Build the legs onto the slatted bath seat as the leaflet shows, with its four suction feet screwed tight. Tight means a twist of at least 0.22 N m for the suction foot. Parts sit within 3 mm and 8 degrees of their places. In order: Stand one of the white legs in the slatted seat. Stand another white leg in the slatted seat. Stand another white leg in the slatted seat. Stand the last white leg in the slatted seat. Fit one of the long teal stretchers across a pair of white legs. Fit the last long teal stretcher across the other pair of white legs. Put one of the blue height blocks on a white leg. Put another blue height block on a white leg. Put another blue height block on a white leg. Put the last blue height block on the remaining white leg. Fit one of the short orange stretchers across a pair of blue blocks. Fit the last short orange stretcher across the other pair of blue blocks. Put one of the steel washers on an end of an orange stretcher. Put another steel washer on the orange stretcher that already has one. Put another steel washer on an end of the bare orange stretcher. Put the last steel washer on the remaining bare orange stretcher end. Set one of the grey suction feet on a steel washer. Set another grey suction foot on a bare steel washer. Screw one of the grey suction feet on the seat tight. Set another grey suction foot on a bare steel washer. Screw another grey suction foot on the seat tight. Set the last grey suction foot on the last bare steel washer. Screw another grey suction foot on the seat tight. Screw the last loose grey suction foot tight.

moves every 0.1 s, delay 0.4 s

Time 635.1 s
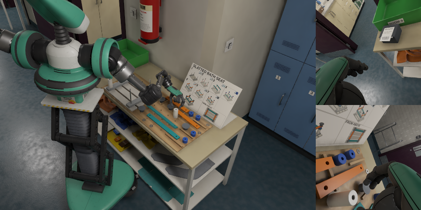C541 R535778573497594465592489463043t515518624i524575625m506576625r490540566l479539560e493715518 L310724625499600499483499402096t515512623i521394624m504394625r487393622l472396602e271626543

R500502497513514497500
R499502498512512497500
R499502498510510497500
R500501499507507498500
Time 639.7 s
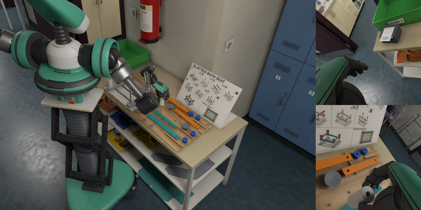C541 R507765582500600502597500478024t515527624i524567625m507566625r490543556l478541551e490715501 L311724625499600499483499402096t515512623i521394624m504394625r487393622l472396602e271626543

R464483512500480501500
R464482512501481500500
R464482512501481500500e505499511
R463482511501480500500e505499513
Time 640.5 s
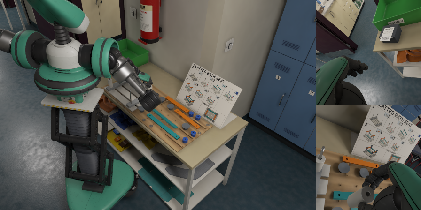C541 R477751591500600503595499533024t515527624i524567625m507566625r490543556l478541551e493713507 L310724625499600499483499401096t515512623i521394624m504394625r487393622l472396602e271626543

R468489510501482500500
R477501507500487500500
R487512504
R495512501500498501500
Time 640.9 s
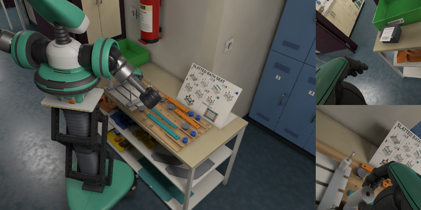C541 R464745596499600504584499555024t515527624i524567625m507566625r490543556l478541551e493714511 L310724625499600499483499401096t515512623i521394624m504394625r487393622l472396602e271626543

hold
hold
hold
R501503500501500500500
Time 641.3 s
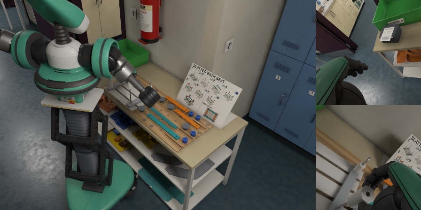C541 R456746598499600503574498567024t515527624i524567625m507566625r490543556l478541551e492716515 L310724625499600499483499402096t515512623i521394624m504394625r487393622l472396602e271626543

R501507501501501501500
R501511500
R501515500
R501525499
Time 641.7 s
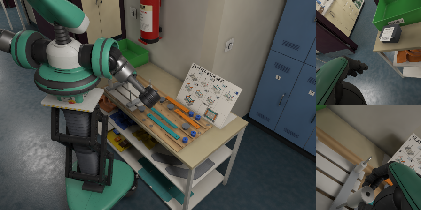C541 R456747598498600504574498567024t515527624i524567625m507566625r490543556l478541551e492716515 L310724625499600499483499402096t515512623i521394624m504394625r487393622l472396602e271626543

R500535500
R500543500e497502494
R500545500
R500543500
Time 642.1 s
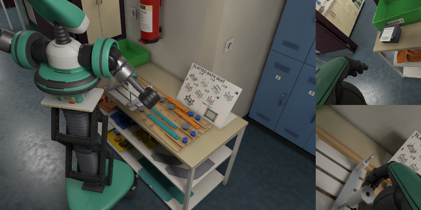C541 R456754598498600505575499566024t515527624i524567625m507566625r490543556l478541551e491716512 L310724625499600499483499402096t515512623i521394624m504394625r487393622l472396602e271626543

R500539499
R500529499
R500517499
R500507500
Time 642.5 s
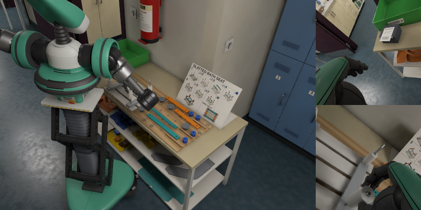C541 R456772599498600504575499566024t515527624i524567625m507566625r490543556l478541551e489718510 L310724625499600499483499401096t515512623i521394624m504394625r487393622l472396602e271626543

hold
hold
Rt501506499m499498499
Rt500502500i500499500m500499500
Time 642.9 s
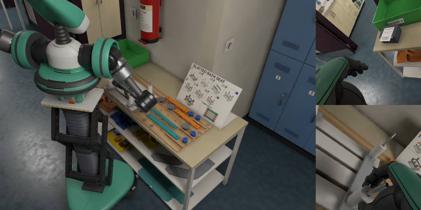C541 R456780598497600504575499566024t516527624i524567625m507566625r490543556l478541551e487719510 L310724625499600499483499402096t515512623i521394624m504394625r487393622l472396602e271626543

Rt500499500i500501500m500501500
Rt500499500i500502500
Rt500498500i500502500m500502500
Rt500498500i500503500m500503500
Rt500495500i500505500m500507500r500499501l500499501
Rt500494500i500505500m500507500r500499502l501498503
Ri500504500r500498506l500498505
Rr500499504
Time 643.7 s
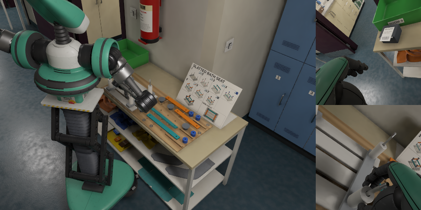C541 R456780598497600505575499566029t515525624i524570625m506568625r490543556l478541551e487719510 L310724625499600499483499402096t515512623i521394624m504394625r487393622l472396602e271626543

Rm500501500r500497504l500500502
Rt500499500r500498503l501500502
Rr500499503
hold
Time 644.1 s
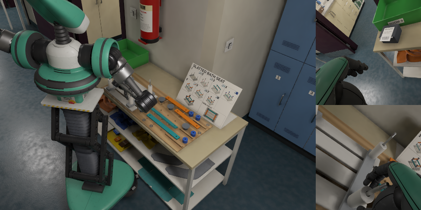C541 R456780598498600505575499566041t515519624i524575625m506575625r490541561l478539555e487719510 L310724625499600499483499402096t515512623i521394624m504394625r487393622l472396602e271626543

R500499500l500500502
R500493500r500501501
R500486500r500501501l500500502
R500477500r500501501
R500472500r500500501e508495503
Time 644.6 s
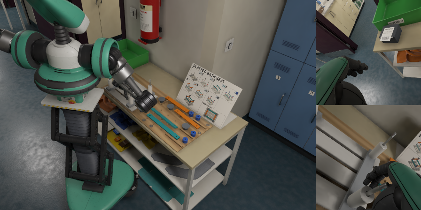C541 R456780598497600505575499566042t515518624i524575625m507575625r490539564l479539557e487719510 L310724625499600499483499402096t515512623i521394624m504394625r487393622l472396602e271626543

R500474500
R500480500
R500489500
hold
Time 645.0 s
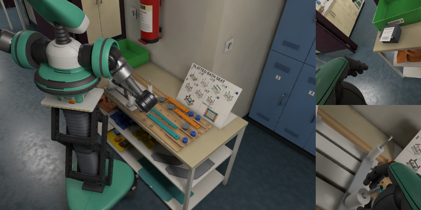C541 R456775599498600505575499566042t515518624i524575625m507575625r490540565l479539559e488718510 L310724625499600499483499402096t515512623i521394624m504394625r487393622l472396602e271626543

hold
hold
Rt500499500i500502500m500499500
Rt500493501i498509501m499491497
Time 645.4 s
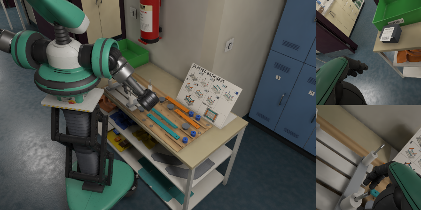C541 R456766598498600505575499566042t515518624i524575625m507575625r490540566l479539560e490717511 L310724625499600499483499402096t515512623i521394624m504394625r487393622l472396602e271626543

Rt500482501i496517501m498477480
Rt500477500i495524499m499471461
Rt500478498i494520498m501480456
Rt500485497i495513497m501493472
hold
Rt500497499m500500496
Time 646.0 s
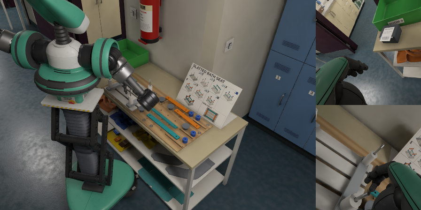C541 R456767598498600505575499566051t515507626i521589627m505557612r490540566l479539560e490717511 L310724625499600499483499402096t515512623i521394624m504394625r487393622l472396602e271626543

hold
hold
R509504496t500510502i500489502
R519509491499500501500t500516502i500484501
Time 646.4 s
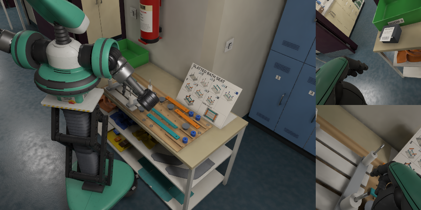C541 R456767598498600505575499566071t515489623i516605624m506544576r490540566l479539560e490717511 L310724625499600499483499402096t515512623i521394624m504394625r487393622l472396602e271626543

R532515485497500502500t500516499i500483496
R541518482496500503500t500512494i500487489
R546520480496500503500t500510487i501488484e528463485
R546521479496501503500t501510485i501490488e526461489
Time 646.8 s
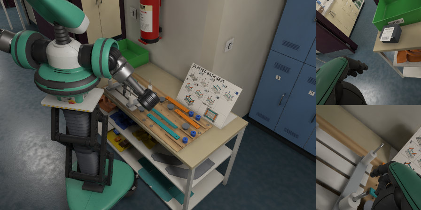C541 R458768597497600504575499566064t515493624i515599625m506544574r490540566l479539560e491716510 L310724625499600499483499402096t515512623i521394624m504394625r487393622l472396602e271626543

R546521479495501503500t501509488i500497493e523462492
R547521479495501503500i500498498
R547521479496500503500
R546521479496500503500t500502499
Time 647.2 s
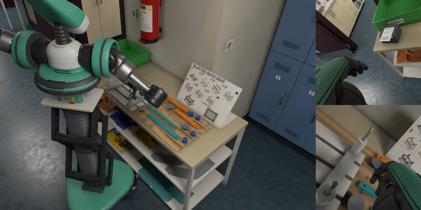C541 R474775590493600499575506566035t515511616i516579611m506544574r490540566l479539560e500705503 L311724625499600499483499402096t515512623i521394624m504394625r487393622l472396602e271626543

R546521479496500503500t500504499i500497499m500499498r500501498l500500498
R544520480496501503500t500501500i500499500m500499500r499500500l501500500
R536516483496501502500r500500501
R526512488497500501500i500501501l500500501
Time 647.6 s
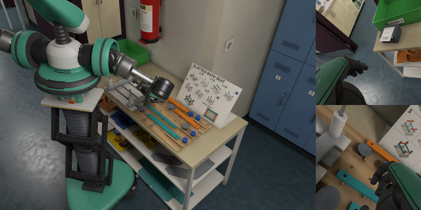C541 R493784581489599493575513565027t516518607i516575607m506544574r490540566l479539560e508690500 L310724625499600499483499402096t515512623i521394624m504394625r487393622l472396602e271626543

R514506493t500499500
hold
R501499500500500500500
hold
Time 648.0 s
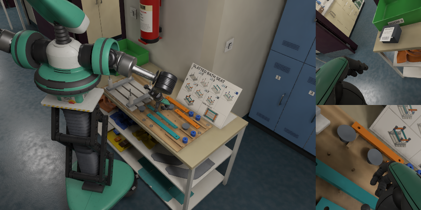C541 R509793572484598487574520564024t516520606i516574608m506543574r490540566l479539559e512682502 L311724625499600499483499402096t515512623i521394624m504394625r487393622l472396602e271626543

hold
R497508500
R495515500499500501500
R496521499
R498522499
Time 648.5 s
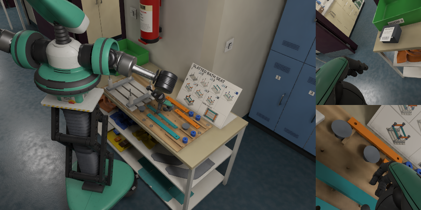C541 R511793572484598487574521564025t516519606i516575608m506543574r490540566l479539560e512681502 L310724625499600499483499402096t515512623i521394624m504394625r487393622l472396602e271626543

R499520499
R499514500
R500507500
Ri500501500
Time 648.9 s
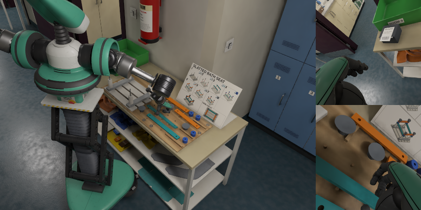C541 R510799571483598486574522564025t516519606i516575608m506543574r490540566l479539560e508690500 L310724625499600499483499402096t515512623i521394624m504394625r487393622l472396602e271626543

hold
Rt500502500i500498501
Rt501508500i501492501
Rt501511500i501489501
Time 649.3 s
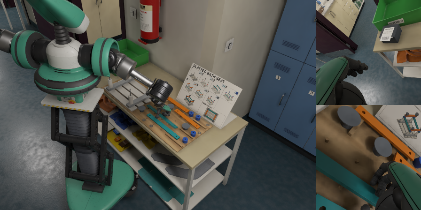C541 R510804572484598486574521564024t516519606i517573607m506543574r490540566l479539560e506694500 L310724625499600499483499402096t515512623i521394624m504394625r487393622l472396602e271626543

Ri501489501
Rt500504500i500501500
Rt500498499i500499499m500501499r500500499l500500499
Rt500500498i501496497m501500497r500500497l501500497
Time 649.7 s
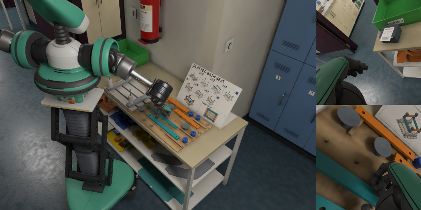C541 R510804572484598486574521564021t516521606i517572607m506543574r490540566l479539560e506694500 L310724625499600499483499402096t515512623i521394624m504394625r487393622l472396602e271626543

hold
Rt501503499i501494499m500500497r500500497l501501497
R499497499m500500497r500500497l501500497
R499493499t500504499m500500497l500500498
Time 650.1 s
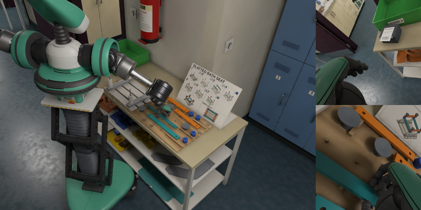C541 R510804572484598486574521564014t517526607i517568608m506543574r490540566l478539559e506694500 L310724625499600499483499401096t515512623i521394624m504394625r487393622l472396602e271626543

R500487500m500500497r500500497l500500498
R501483501t500504499i501494498m500500497r499500497l500500498
R501479501
R501477501t500503499m500500497r500501498l500501498e513473508
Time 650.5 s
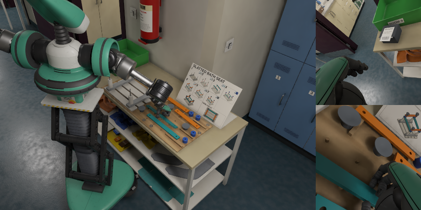C541 R509804572483598486574522564014t517526606i518566607m506543570r491540562l479540556e506694500 L310724625499600499483499402096t515512623i521394624m504394625r487393622l472396602e271626543

R500484500
hold
Rm500501498r499501499l500501499
hold
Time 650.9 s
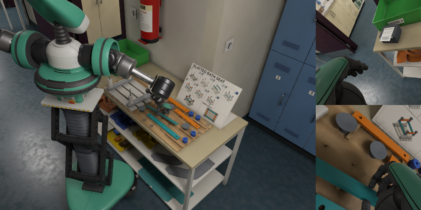C541 R509798572483598486574522564013t518527606i517566608m506543566r490540559l479540553e509687500 L311724625499600499483499402096t515512623i521394624m504394625r487393622l472396602e271626543

R500498500
R500489501m500501500r500501499
R500478503
R496466510501500499500
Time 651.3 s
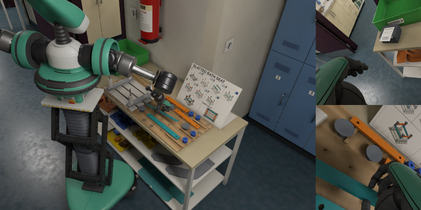C541 R509794572483598486574522564013t518527606i518566609m506544564r490541557l479541552e512682502 L310724625499600499483499402096t515512623i521394624m504394625r487393622l472396602e271626543

R490459519502500498500
R482464530505500497500
R478473538507500496500
R476480542508500495500
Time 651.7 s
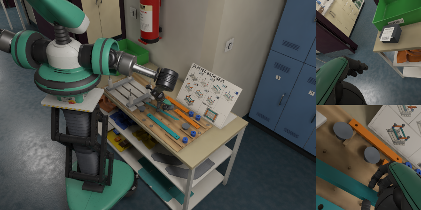C541 R509790572483598486574522564014t518527606i518566609m506545563r490542556l478541551e514677504 L311724625499600499483499402096t515512623i521394624m504394625r487393622l472396602e271626543

R475483544508500495500
R473486545508499495500
R473486547508499494500
R473486547508500494500
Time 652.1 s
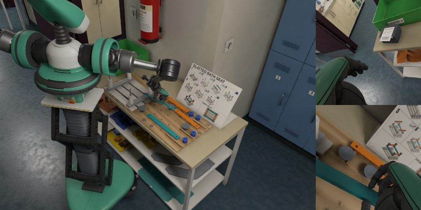C541 R503775585489599493575513565014t518527606i518566609m506545563r490542556l478541551e513679505 L310724626499600499483499402096t515512623i521394624m504394625r487393622l472396602e271626543

R473486547508500495500
R473486545508499495500
R474485545509499494500t499502499i501493496r500501499
R475485545509500494500e477523534
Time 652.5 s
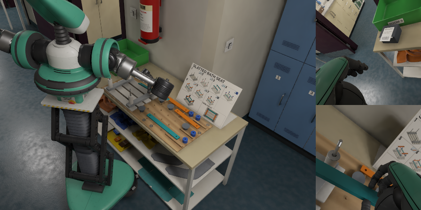C541 R493769604497600504575500566014t518527606i518566609m506545563r490542556l478541551e504701509 L311724625499600499483499402096t515512623i521394624m504394625r487393622l472396602e271626543

R475486545509500495500
R475486545508500495500
R474487545508500495500
R475493544508500494500
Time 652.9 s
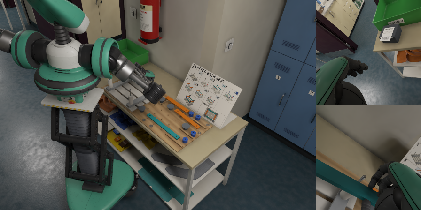C541 R484763621504599514574488566014t518527606i517566609m506545563r490542556l478541551e497711519 L310724625499600499483499401096t515512623i521394624m504394625r487393622l472396602e271626543

R477502540508499495500
R485513526506499497500
R493519511
R499516501e498501502
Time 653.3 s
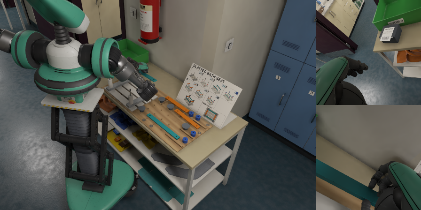C541 R475758641511596525573475564014t518527606i517566608m506545563r490543556l478541551e486719534 L310724625499600499483499401096t515512623i521394624m504394625r487393622l472396602e271626543

hold
hold
R500500500500500500500
R500500500
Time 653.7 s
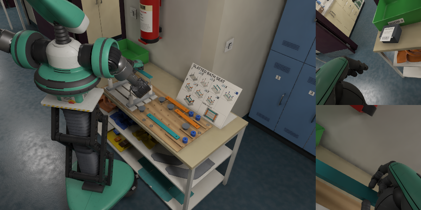C541 R468761653516594532571467562014t518527606i517566608m506545563r490543556l478541551e478721543 L310724625499600499483499402096t515512623i521394624m504394625r487393622l472396602e271626543

R500499500
R501498501501499502500
R503496502502498503500
hold
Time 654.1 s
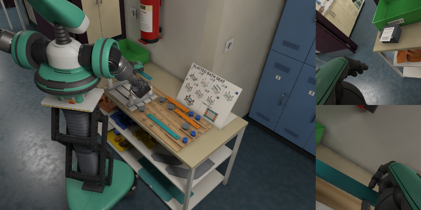C541 R468763653516593532571467562014t518527606i517566608m506545563r490543556l478541551e478721543 L311724625499600499483499401096t515512623i521394624m504394625r487393622l472396602e271626543

R501498500
hold
hold
R500503500
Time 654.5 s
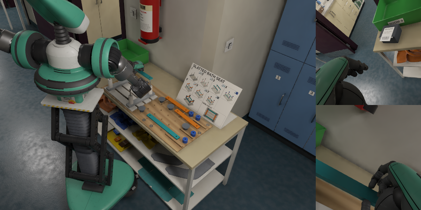C541 R469762653513593534571468562014t518527606i517566608m506545563r490543556l478541551e479721542 L310724625499600499483499402096t515512623i521394624m504394625r487393622l472396602e271626543

R500507499
R500510499
R500512500
R500516500
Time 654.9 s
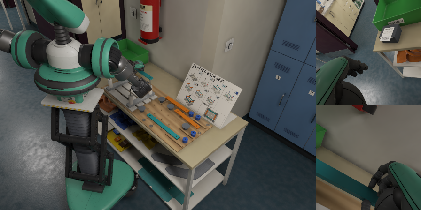C541 R469762653513593534571468563014t518527606i517566608m506545563r490543556l478541551e479721542 L310724625499600499483499402096t515512623i521394624m504394625r487393622l472396602e271626543

R500520500
R500523499
R500523499
R500519499
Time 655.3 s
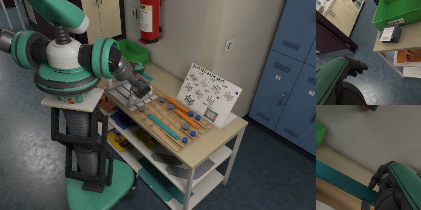C541 R469766653513593534571468562014t518527606i517566608m506545563r490543556l478541551e478721542 L311724625499600499483499402096t515512623i521394624m504394625r487393622l472396602e271626543

R500514499
R500507500
hold
hold
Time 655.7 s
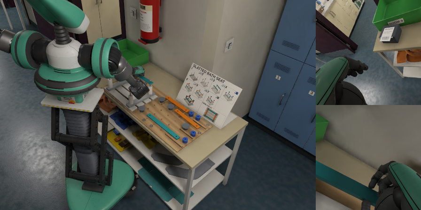C541 R469775653513593534571468563014t518527606i517566608m506545563r490543556l478541551e476723542 L310724625499600499483499402096t515512623i521394624m504394625r487393622l472396602e271626543

hold
Rt499501500i501496498
Rt501500500i500499500
Rt500499500i500501500
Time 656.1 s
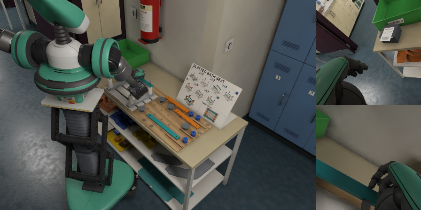C541 R469779653513593534571468563014t518527606i517566608m506545563r490543556l478541551e474723543 L311724625499600499483499402096t515512623i521394624m504394625r487393622l472396602e271626543

Rt500498500i500502500
Rt499497500i499503499
Rt499497500i499503500
Rt499493500i499507500m500499505r500499502l501498502
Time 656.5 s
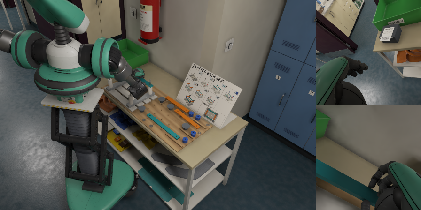C541 R469779653513593534571468562015t518526607i517567609m506545563r490543556l478541551e474723543 L310724625499600499483499402096t515512623i521394624m504394625r487393622l472396602e271626543

Rt499495500i499506500m500498507r500498506l500498505
Rm500498508r500499505l500498505
Ri500501499m500500506r500499503
Rr500500502l501500502
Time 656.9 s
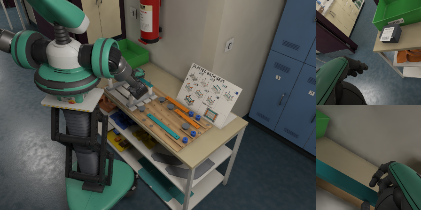C541 R469779653513593534571468562020t517523607i517570608m506545563r490543556l478541551e474723543 L310724625499600499483499402096t515512623i521394624m504394625r487393622l472396602e271626543

Rm500501502r500500502l501500502
R500494500r500500502
R500482500m500500501r500500502l500500502
R500467500r500500502e512494499
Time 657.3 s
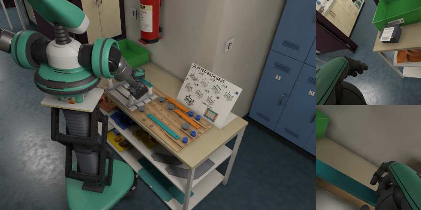C541 R469779653513593534571468562026t516519607i516575608m506544573r490541562l478539556e474723543 L310724625499600499483499402096t515512623i521394624m504394625r487393622l472396602e271626543

R500453500r500500502e516492500
R503449493t500501500i500499500r500499502e519491495
R509454481498500501500t500504499i500496499m500500498r500500499l500500499
R515471467496500502500t500501500i500499500m500500501r500500501l500500501
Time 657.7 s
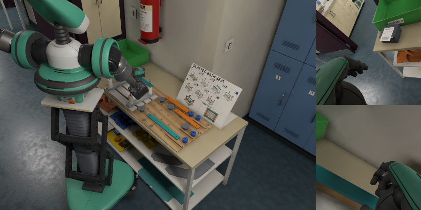C541 R469772653513593534571468562026t516519607i516575607m506544574r490541564l479539559e477722542 L310724625499600499483499402096t515512623i521394624m504394625r487393622l472396602e271626543

R520494457495500502500t500503499i500497499m500500499r500500499l501500500
R522512451495500502500t500499500i500501501m500500501r500500501l501500501
R523520450495501501500
R523522450495501501500e525481461
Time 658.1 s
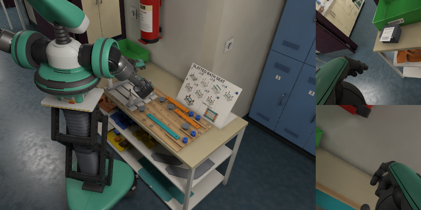C541 R472754646512594532571470563022t516521606i517573607m506544573r490541565l478539559e485719537 L310724625499600499483499402096t515512623i521394624m504394625r487393622l472396602e271626543

R523522451495501502500e525475463
R522522451494500502500
R522522451494500502500
R523523450495500502500
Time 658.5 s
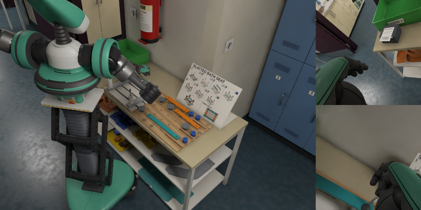C541 R479760628510596527572474564023t516520606i517573608m506544574r490541566l479539559e492715524 L311724625499600499483499402096t515512623i521394624m504394625r487393622l472396602e271626543

R523522451495501501500
R523521451495501501500e519461484
R522521451495501501500
R523521452495500502500
